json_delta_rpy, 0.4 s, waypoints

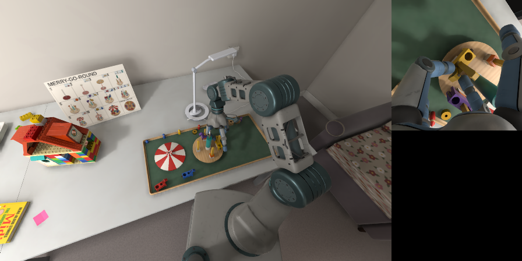R 464 117 834, -30 -14 -94, -41 91 0, 16, tips 0 -18 156, 99 0 155, 0 17 157, -99 0 155. Base. Head 8 55. Camera 11 173 1526, 57 8 -82, 14 -99 0

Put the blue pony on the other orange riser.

{"arm": {"position": {"x": -1.7, "y": 0.0, "z": 79.9}, "rotation": {"roll": 0.0, "pitch": -0.1, "yaw": -0.5}, "grip": 0.11, "thumb": {"thumb_x": 0.0, "thumb_y": -0.5, "thumb_z": 1.1}, "index": {"index_x": 24.0, "index_y": 0.0, "index_z": -15.8}, "middle": {"middle_x": 0.0, "middle_y": 0.7, "middle_z": 0.7}, "ring": {"ring_x": -23.9, "ring_y": 0.0, "ring_z": -16.4}}}
